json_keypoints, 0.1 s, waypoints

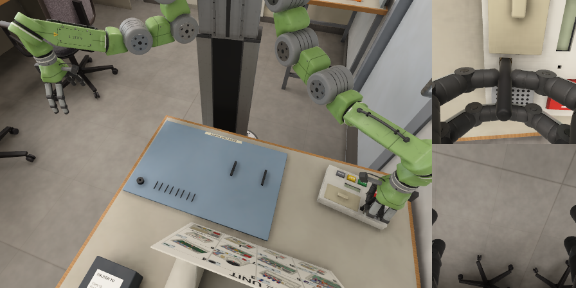R 335 -522 946, 0 0 -100, 99 11 0, 126, tips 18 -74 147, 18 74 147, -18 74 147, -18 -74 147. L 541 540 859, 2 0 -100, -95 30 -2, 6, tips 18 11 129, 18 -11 130, -18 -6 129, -18 6 130. Base. Camera 922 140 1579, -59 -12 -80, -19 98 0
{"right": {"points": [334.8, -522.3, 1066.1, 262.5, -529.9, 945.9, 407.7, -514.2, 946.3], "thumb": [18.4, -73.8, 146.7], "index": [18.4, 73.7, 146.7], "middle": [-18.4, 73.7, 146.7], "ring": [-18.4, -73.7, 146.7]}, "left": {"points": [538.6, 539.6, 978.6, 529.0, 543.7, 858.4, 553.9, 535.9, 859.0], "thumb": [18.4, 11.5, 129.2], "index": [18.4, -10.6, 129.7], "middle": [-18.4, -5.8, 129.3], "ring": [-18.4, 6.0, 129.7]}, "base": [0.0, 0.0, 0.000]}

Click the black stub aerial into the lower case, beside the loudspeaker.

{"right": {"points": [335.3, -521.1, 1066.9, 262.9, -528.7, 946.8, 408.2, -513.1, 947.1], "middle": [-18.4, 73.6, 146.7]}, "left": {"points": [538.4, 538.7, 971.1, 527.0, 543.4, 850.9, 554.9, 534.7, 851.4], "thumb": [18.4, 13.5, 129.2], "index": [18.4, -12.6, 130.7], "middle": [-18.4, -7.8, 128.3], "ring": [-18.4, 6.2, 128.9]}, "base": [0.2, 0.9, 0.000]}
